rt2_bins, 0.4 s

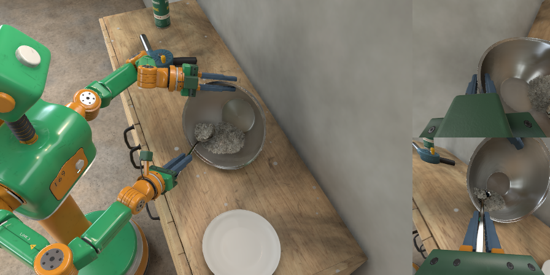R 377 192 64, 15 91 -38, 96 -4 27, 12. L 439 371 224, 87 45 -17, 12 -55 -83, 16. Camera 650 -280 878, -24 55 -80, 92 40 0

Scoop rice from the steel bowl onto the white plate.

0 115 129 136 142 183 124 230 128 128 128 128 128 128 254
